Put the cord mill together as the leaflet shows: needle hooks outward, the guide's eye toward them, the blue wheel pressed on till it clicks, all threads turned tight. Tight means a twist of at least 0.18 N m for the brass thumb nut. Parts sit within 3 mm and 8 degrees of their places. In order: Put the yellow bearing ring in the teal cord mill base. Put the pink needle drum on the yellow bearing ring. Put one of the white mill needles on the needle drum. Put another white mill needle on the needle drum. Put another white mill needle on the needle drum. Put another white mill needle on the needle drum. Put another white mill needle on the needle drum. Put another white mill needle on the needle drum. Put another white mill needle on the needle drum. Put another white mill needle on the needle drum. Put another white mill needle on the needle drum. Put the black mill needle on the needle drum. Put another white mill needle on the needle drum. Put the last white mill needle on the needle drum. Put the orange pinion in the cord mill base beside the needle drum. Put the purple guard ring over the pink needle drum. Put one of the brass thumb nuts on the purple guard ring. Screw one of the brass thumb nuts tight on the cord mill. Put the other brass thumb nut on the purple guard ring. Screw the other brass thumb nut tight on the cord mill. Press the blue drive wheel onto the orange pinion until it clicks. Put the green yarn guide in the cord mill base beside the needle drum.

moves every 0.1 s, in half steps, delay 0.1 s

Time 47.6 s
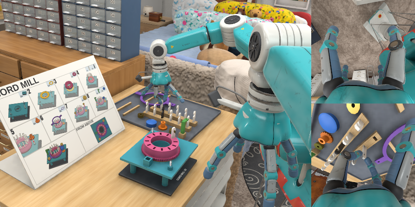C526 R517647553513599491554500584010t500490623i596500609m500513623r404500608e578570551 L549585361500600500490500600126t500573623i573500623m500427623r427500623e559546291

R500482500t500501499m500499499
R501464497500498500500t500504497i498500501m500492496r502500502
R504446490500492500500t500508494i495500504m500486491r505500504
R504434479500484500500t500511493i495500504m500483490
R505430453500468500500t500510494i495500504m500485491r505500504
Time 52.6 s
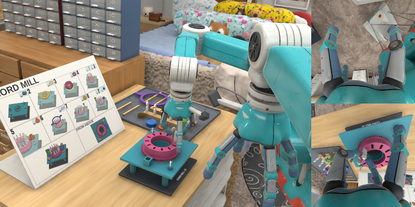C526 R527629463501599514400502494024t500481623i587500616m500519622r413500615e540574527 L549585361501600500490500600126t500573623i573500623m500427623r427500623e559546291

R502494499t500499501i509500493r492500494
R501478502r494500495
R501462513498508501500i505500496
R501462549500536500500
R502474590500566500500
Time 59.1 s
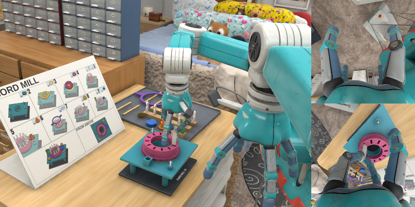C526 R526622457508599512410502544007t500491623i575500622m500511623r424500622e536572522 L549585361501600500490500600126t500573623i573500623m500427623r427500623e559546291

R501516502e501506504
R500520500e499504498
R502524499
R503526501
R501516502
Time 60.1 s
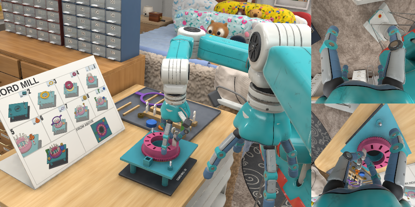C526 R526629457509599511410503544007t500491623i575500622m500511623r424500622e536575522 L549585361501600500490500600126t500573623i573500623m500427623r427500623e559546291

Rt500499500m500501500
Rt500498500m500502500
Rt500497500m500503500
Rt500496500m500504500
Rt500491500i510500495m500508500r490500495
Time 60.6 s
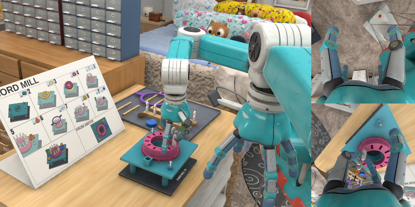C526 R526629457509599511410503544013t500488623i575500622m500514623r424500622e536575522 L549585361501600500490500600126t500573623i573500623m500427623r427500623e559546291

Ri512500494m500505500r487500493
Rt500495500i512500493
Ri511500493r492500495
R500494500i508500494r495500496
R501482502i508500494
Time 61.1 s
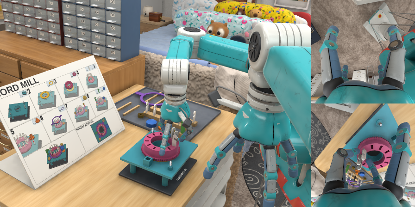C526 R526629457509599511410503544026t500480624i591500613m500519623r411500615e536575522 L549585361501600500490500600126t500573623i573500623m500427623r427500623e559546291

R503466507500506500500r497500497
R506460536500522500500i503500497r496500497
R509464570500538500500r497500498
R512488599500554500500i501500499r496500497
R512512616502564499500r497500497
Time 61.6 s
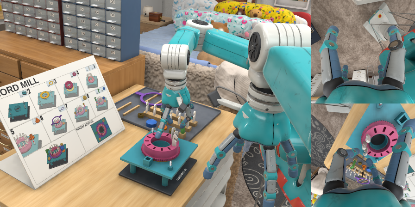C526 R527622471512599509425503566026t500480624i593500611m500519623r408500613e547570534 L549585361501600500490500600126t500573623i573500623m500427623r427500623e559546291

R513520622502568499500i502500498r496500497
R513522624503570501500i503500497r497500497
R513522624503568501500
R513522624502568499500i502500498
R513522624502568499500r498500498
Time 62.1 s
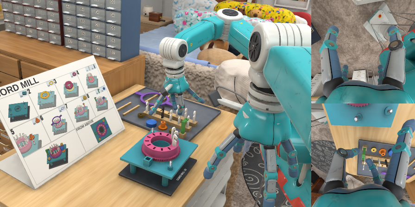C526 R530629504516599501481502598026t500480624i593500611m500519623r408500612e576562549 L549585361501600500490500600126t500573623i573500623m500427623r427500623e559546291

R513522624503568501500r498500498
R514522626503568501500i502500498r496500496
R515522621500568500500
R512524605500558500500i502500498
R510528584502546499500i502500498
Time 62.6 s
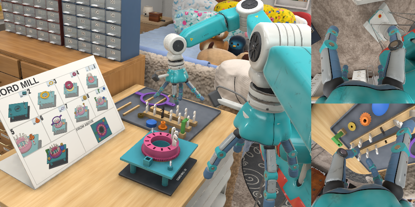C526 R532636536514599493542501591026t500480624i592500612m500519623r408500612e591554550 L549585361500600500490500600126t500573623i573500623m500427623r427500623e559546291

R508528551502528499500
R503524518i502500498
R501514502501502502500
R500504500
hold
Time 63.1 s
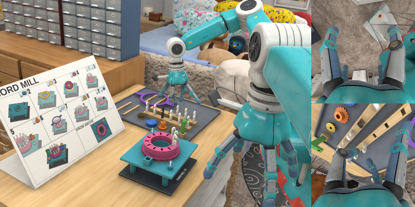C526 R533642543513599491554500584026t500480624i590500614m500519623r408500612e591555551 L549585361500600500490500600126t500573623i573500623m500427623r427500623e559546291

Ri504500497
R500498500
hold
Ri503500497
Ri503500497
R502500499t500505500m500496500
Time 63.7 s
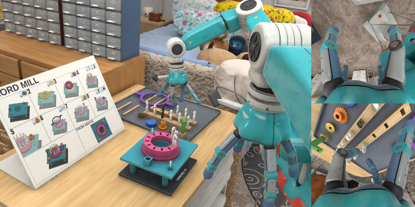C526 R533642543513599492553500585026t500480624i593500611m500519623r408500612e591555551 L549585361500600500490500600126t500573623i573500623m500427623r427500623e559546291

R502510499t500506500m500495500
R502520499499500498500t500506500m500495500
R500522500t500506500m500494500
R500520500502502499500t500506500m500494500
R502512499t500506500m500494500
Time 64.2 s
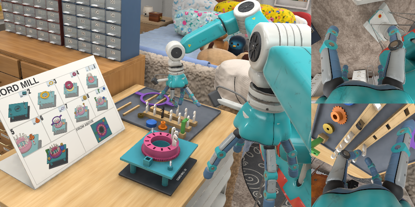C526 R533646543514599491553500585012t500488624i593500612m500514624r408500612e589558551 L549585361501600500490500600126t500573623i573500623m500427623r427500623e559546291

R502504499500500500500
Rt500505497m500492496r497500497
R501496502t500508494i501500499m500486491r499500499
R500482500t500511492i498500502m500482488r502500502
R501464497i495500504r504500503
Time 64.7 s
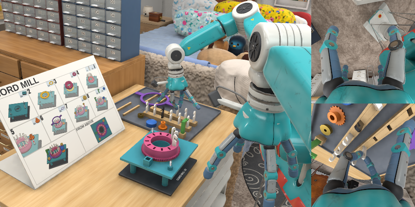C526 R533647543514599492554499584007t500490623i592500612m500511623r409500613e589557551 L549585361501600500490500600126t500573623i573500623m500427623r427500623e559546291

R500446489500498500500t500513493i495500504m500484490r504500503
R497434475500496500500i495500503m500484491r504500503
R491432450500490500500i496500503r504500503
R485436424498484501500
R480444398498480501500t500512493i496500502r502500501
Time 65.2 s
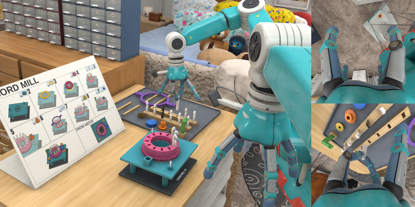C526 R531632535514599493549499587007t500491623i586500617m500511623r414500617e591554550 L549585361500600500490500600126t500573623i573500623m500427623r427500623e559546291

R478454382500478500500i499500501
R476460376500476500500
R475460374500476500500i498500501e421530491
R477460373500476500500i499500501e407526479
R477458373500476500500e399524468
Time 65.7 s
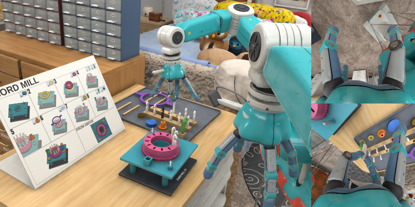C526 R525620503515599496529499596007t500491623i583500619m500511623r419500620e573561548 L549585361500600500490501600126t500573623i573500623m500427623r427500623e559546291

R478460375497476499500i499500500
R476460376498474501500i501500500
R475460374500474500500
R478464375500476500500i498500501
R482490391498480501500
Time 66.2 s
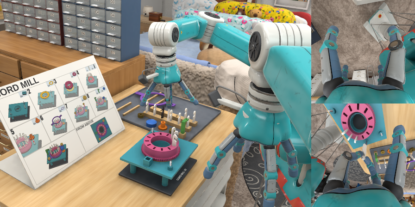C526 R519609468515599500505499600007t500491623i583500618m500511623r419500620e543566529 L549585361500600500490501600126t500573623i573500623m500427623r427500623e559546291

R484518412498482501500i498500501e440514431
R491542445500488500500i498500501e463520457
R496552474e484524481
R501546491499498503500
R502534499
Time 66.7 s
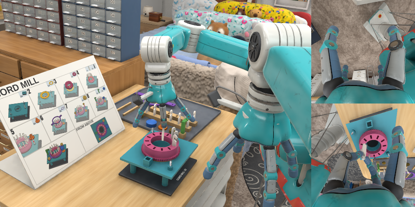C526 R516618452515599501494500600007t500491623i580500620m500511623r419500620e534571519 L549585361500600500490500600126t500573623i573500623m500427623r427500623e559546291

R502516499
R500504500
Ri498500501
R503498501
hold
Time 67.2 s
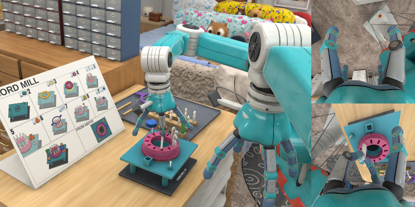C526 R516622451514599501494500600007t500491623i579500621m500511623r419500620e534573519 L549585361501600500490500600126t500573623i573500623m500427623r427500623e559546291

hold
hold
R502500499504502499500
R503504501507502497500
R502508499
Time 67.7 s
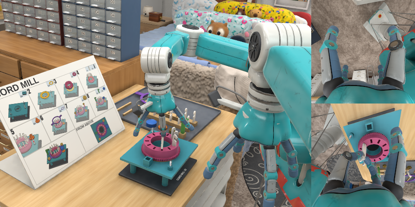C526 R516622452516599503494497600007t500491623i578500621m500511623r419500620e533573518 L549585361501600500490500600126t500573623i573500623m500427623r427500623e559546291

R502512499504500499500
R503516501
R503520501
R502522499
R502520499
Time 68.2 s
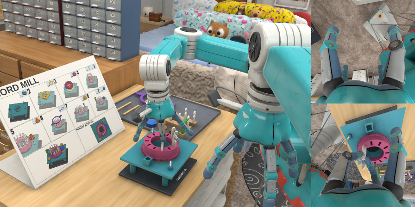C526 R516628452516599505494496600007t500491623i578500621m500511623r419500620e533575517 L549585361501600500490500600126t500573623i573500623m500427623r427500623e559546291

R503512501
hold
hold
R500498500
Rt500509495m500488494r497500498
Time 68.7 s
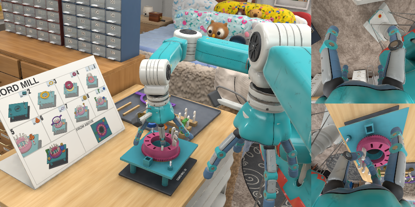C526 R516629452516599505494496600007t500491623i578500621m500511623r419500620e533576517 L549585361501600500490500600126t500573623i573500623m500427623r427500623e559546291

Rt500503498m500496498r499500499
Rt500499500m500501500r499500500
Rt500498500m500502500
Rt500497500m500503500
Rt500496500m500504500
Rt500492500i509500495m500508500r492500495
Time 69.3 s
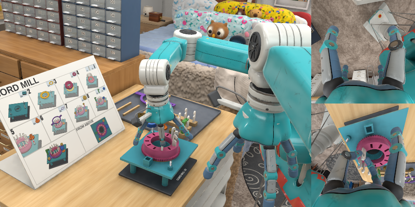C526 R516629452516599505494496600012t500487624i578500621m500513623r419500620e533576517 L549585361501600500490500600126t500573623i573500623m500427623r427500623e559546291

Ri513500491m500506500r489500492
Ri513500491r491500494
Ri510500492
R502494499i508500494r492500493
R503478501r494500495
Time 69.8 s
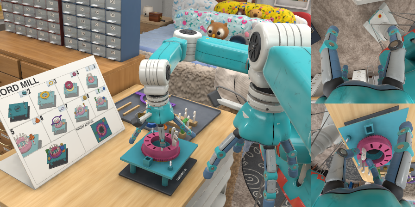C526 R516629452516599505494496600026t500480624i592500612m500519623r410500614e533576517 L549585361501600500490500600126t500573623i573500623m500427623r427500623e559546291

R504460505500502500500r494500495
R510444524499506503500r497500497
R515440548499510503500r497500497
R527466582499516503500
R536500611498522505500
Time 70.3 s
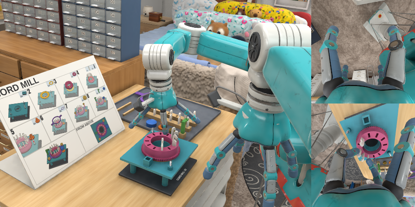C526 R518618459515599504500496600026t500480624i596500609m500519623r405500610e541570527 L549585361501600500490500600126t500573623i573500623m500427623r427500623e559546291

R540522626499526507500
R541528628500526506500
R540528626500526506500
R538528627500526506500
R539530629501526508500
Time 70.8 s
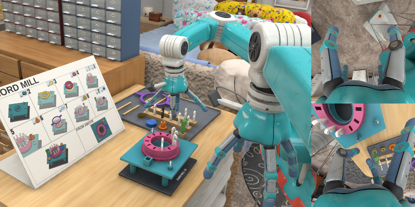C526 R528625493509600500524498597026t500480624i596500609m500519623r404500608e575562549 L549585361501600500490500600126t500573623i573500623m500427623r427500623e559546291

R541530628501526508500
R540528626501526508500
R539528624503526507500e584454490
R536530615502524506500
R530532596502520506500
